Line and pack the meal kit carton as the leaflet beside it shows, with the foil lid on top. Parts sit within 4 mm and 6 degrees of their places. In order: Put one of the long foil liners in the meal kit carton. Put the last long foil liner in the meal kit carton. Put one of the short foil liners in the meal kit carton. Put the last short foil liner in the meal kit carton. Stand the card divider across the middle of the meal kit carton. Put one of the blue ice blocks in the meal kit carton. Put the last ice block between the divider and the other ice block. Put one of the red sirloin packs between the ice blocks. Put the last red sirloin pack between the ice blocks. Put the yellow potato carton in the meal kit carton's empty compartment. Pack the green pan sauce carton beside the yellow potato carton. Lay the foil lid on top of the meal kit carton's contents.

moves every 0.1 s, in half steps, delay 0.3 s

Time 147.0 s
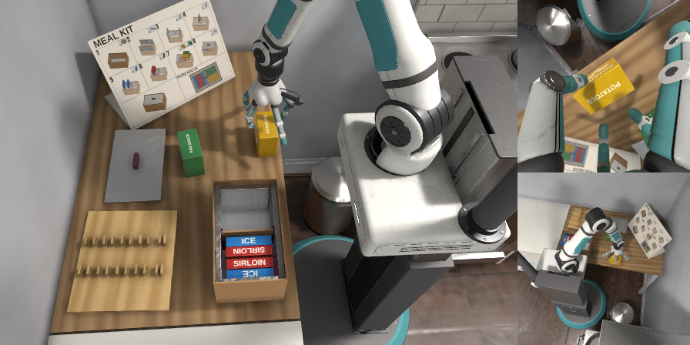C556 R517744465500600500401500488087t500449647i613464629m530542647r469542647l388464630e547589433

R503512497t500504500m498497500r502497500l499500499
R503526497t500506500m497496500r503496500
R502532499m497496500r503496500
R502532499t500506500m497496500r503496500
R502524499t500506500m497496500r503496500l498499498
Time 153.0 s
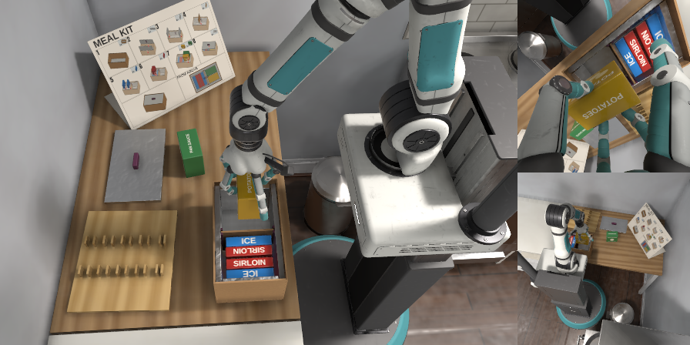C556 R504713388500600500400500493060t500462647i599468640m522531646r478530646l405469643e567571390

hold
hold
Rt500505498i507497494m498497499r502497499l483494486
Rt500510497i502499499m496494498r505494498l486495489
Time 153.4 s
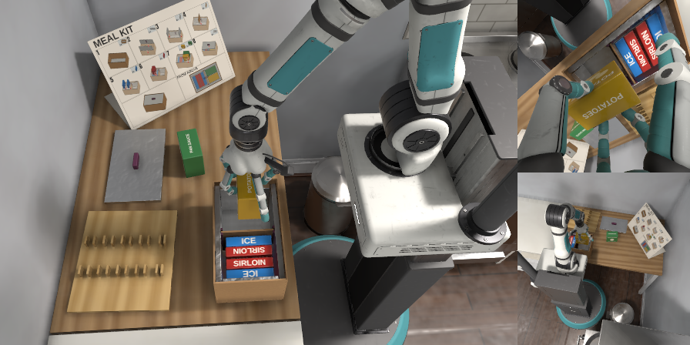C556 R504713388500600500400500493060t500462647i604466636m522531646r478530646l405469643e567571390

Rt500515495i496501503m493490497r507490497l491497494
Rm494490497l499500500
Ri494502505r505489496l503501502
Ri494502504m495489496l504501503
Ri502499498l497499498
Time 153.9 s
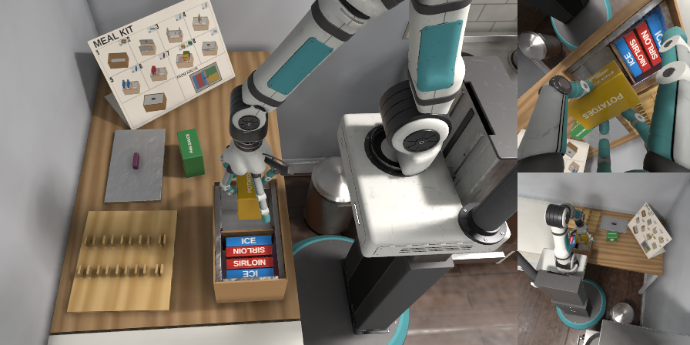C556 R504713388500600500400500493060t500462647i607465634m521531646r479531646l395466636e567571390

Ri503499498l497499498
Ri504499497
Ri503499497l497499498
Ri502499498
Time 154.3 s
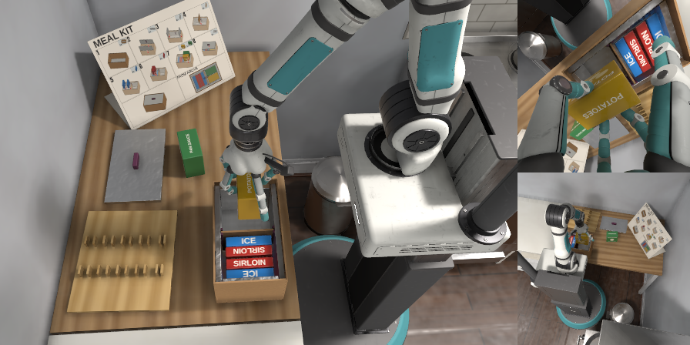C556 R504713388500600500400500493059t500462647i600467639m521531646r479531646l400467640e567571390

Ri503499497l497499498
Ri505499496
hold
hold
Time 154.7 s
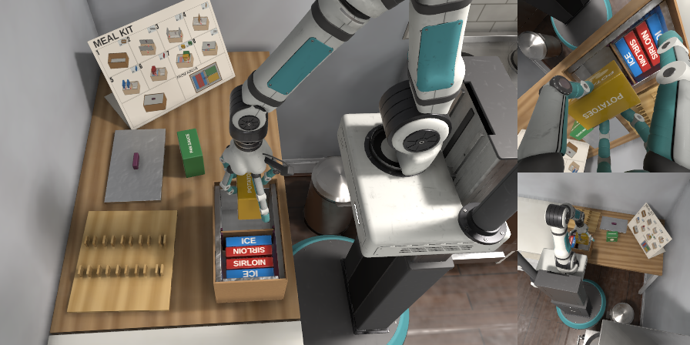C556 R504713388500600500400500493059t500462647i605466635m521531646r479531646l396466637e567571390

hold
R502516501
R502538499501498498500
R504554499501498496500
R504564501502498494500
